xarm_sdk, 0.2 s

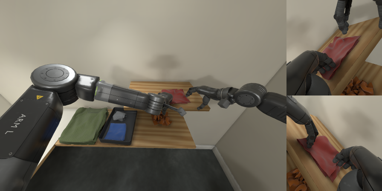R 499 -283 368, 33 19 -93, 80 47 38, 76, tips 15 1 125, 21 92 125, 4 92 125, -13 93 121, -27 94 107. L 497 -141 330, 32 -19 -93, -80 46 -37, 76, tips 15 -1 124, 21 -92 125, 4 -93 125, -12 -92 122, -27 -94 107. Base. Head 0 35. Camera 80 -3 707, 81 0 -58, 0 -100 0
right.set_servo_cartesian([498.6, -283.3, 367.9, 157.9, 0.2, 120.4])
right.set_gripper_position(672)
right.move_thumb(14.8, 1.2, 124.5)
right.move_index(21.1, 91.9, 125.2)
right.move_middle(4.2, 92.2, 125.2)
right.move_ring(-12.6, 92.9, 121.4)
right.move_little(-27.4, 94.1, 107.3)
left.set_servo_cartesian([496.9, -140.5, 330.0, -158.1, -0.1, -119.9])
left.set_gripper_position(673)
left.move_thumb(15.0, -1.4, 124.2)
left.move_index(21.0, -92.2, 125.0)
left.move_middle(4.0, -92.6, 125.5)
left.move_ring(-12.3, -92.4, 121.9)
left.move_little(-27.5, -94.3, 107.2)
base.move(0.0, 0.0, 0.0)
head.move(0.1, 35.4)

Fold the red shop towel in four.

right.set_servo_cartesian([502.1, -278.6, 357.1, 157.9, 0.2, 120.4])
right.set_gripper_position(673)
right.move_thumb(14.9, 1.1, 124.5)
right.move_index(21.1, 92.1, 125.2)
right.move_middle(4.3, 92.4, 125.2)
right.move_ring(-12.6, 93.1, 121.4)
right.move_little(-27.3, 94.3, 107.7)
left.set_servo_cartesian([495.8, -140.7, 327.8, -158.4, -0.1, -119.9])
left.set_gripper_position(663)
left.move_thumb(15.1, -1.5, 124.3)
left.move_index(20.9, -90.6, 125.9)
left.move_middle(3.9, -91.8, 125.7)
left.move_little(-27.3, -94.6, 107.7)
base.move(0.0, -0.1, 0.0)
